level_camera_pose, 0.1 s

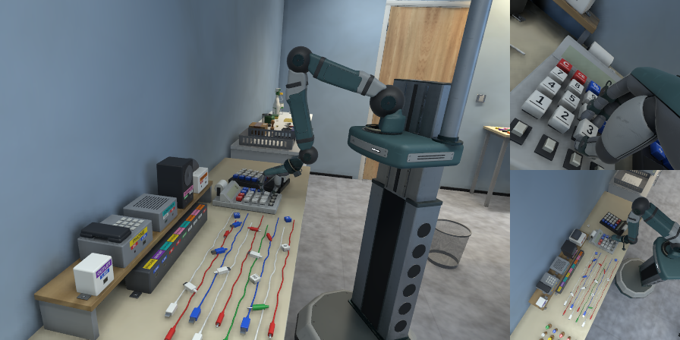R 75 521 1249, -21 98 2, -92 -20 33, 19, tips 15 28 124, 24 61 126, 7 62 125. Base. Camera 1373, 2 32 95, 100 -5 0
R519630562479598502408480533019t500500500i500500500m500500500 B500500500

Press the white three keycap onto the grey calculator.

R519630562477597502408477533018t500499500i500501500m500501500
